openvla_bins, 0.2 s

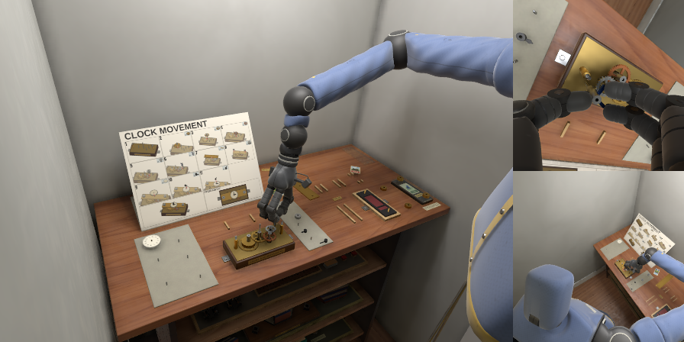R 56 145 1062, -20 94 29, -56 14 -82, 13, tips 0 -19 159, 15 16 160, -15 17 160. Base. Camera 1630, 4 -85 -53

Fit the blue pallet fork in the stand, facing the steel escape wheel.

128 128 128 128 128 128 0 128 128 128 128 128 128 128 128 128 128 128 128
